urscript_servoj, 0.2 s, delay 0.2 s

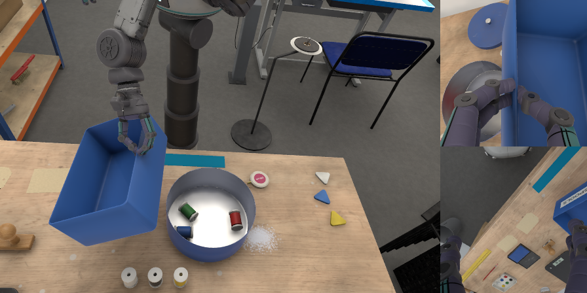R joints 146 -10 47 64 -18 -85 -43, 324 34 395, 0 0 -100, 0 100 0, 83, tips 0 -50 96, 8 49 97, -8 49 97. L joints 136 3 -2 103 97 37 12, 403 312 240, 33 62 -71, 62 -72 -33, 0, tips 0 4 95, 8 -3 94, -8 -4 95. Torso joints 480. Camera 588 600 658, -54 -36 -76, -67 73 13
servoj([2.5398, -0.1800, 0.8244, 1.1200, -0.3221, -1.4805, -0.7494]) # right
rq_move(0) # right
set_thumb([0.000, -0.050, 0.096]) # right
set_index([0.008, 0.049, 0.097]) # right
set_middle([-0.008, 0.049, 0.097]) # right
servoj([2.3719, 0.0530, -0.0413, 1.8006, 1.6879, 0.6483, 0.2054]) # left
rq_move(255) # left
set_thumb([0.000, 0.004, 0.095]) # left
set_index([0.008, -0.003, 0.094]) # left
set_middle([-0.008, -0.004, 0.095]) # left
set_torso([0.480])

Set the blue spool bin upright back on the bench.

servoj([2.5418, -0.1779, 0.8248, 1.1211, -0.3219, -1.4817, -0.7500]) # right
servoj([2.1227, 0.1654, 0.0022, 1.8573, 0.8751, 0.6505, 1.1897]) # left
set_thumb([0.000, -0.025, 0.068]) # left
set_index([0.008, 0.022, 0.073]) # left
set_middle([-0.008, 0.021, 0.075]) # left
